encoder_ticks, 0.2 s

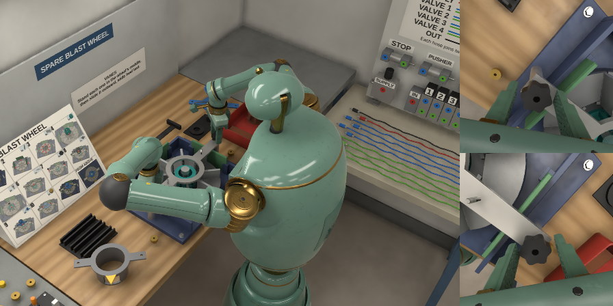R joints 78 56 -73 129 123 -120 -115, 374 -222 110, 1 1 -100, 73 -68 0, 49. L joints 117 36 -118 118 119 -81 121, 415 151 110, 1 1 -100, 35 -94 0, 50. Torso joints 333. Base. Camera -318 1110 1438, 31 -66 -69, -88 -47 5
2933,2686,1219,3521,3445,687,738,49,3378,2459,703,3389,3407,1124,3419,50,333,0,0,2048

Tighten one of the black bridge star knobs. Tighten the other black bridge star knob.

2907,2679,1248,3519,3454,663,539,49,3405,2447,671,3391,3407,1157,3612,50,333,0,0,2048
